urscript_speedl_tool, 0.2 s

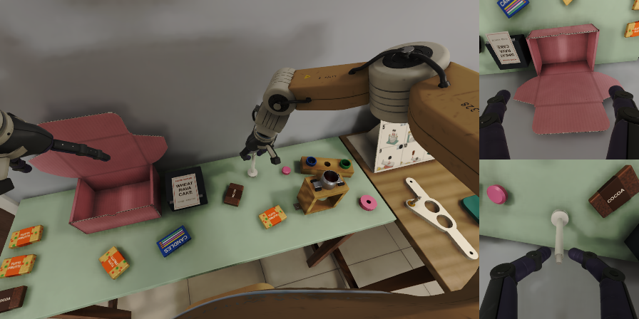R 49 574 456, -12 96 26, -91 0 -42, 22, tips 0 -19 146, 0 20 146. L -350 361 267, -6 94 33, -98 0 -19, 126, tips 0 75 146, 0 -74 147. Base. Camera 693, 0 80 61, 100 0 0

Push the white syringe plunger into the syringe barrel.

speedl(in_tool([0.000, 0.000, 0.022, 0.00, 0.00, 0.00]), a=5) # right
rq_move(226) # right
set_thumb([0.000, 0.021, 0.000]) # right
set_index([0.000, -0.014, 0.000]) # right
speedl(in_tool([0.000, 0.000, 0.000, 0.00, 0.00, 0.00]), a=5) # left
rq_move(0) # left
set_thumb([0.000, 0.000, 0.000]) # left
set_index([0.000, 0.000, 0.000]) # left
set_base([0.000, 0.000, 0.00])
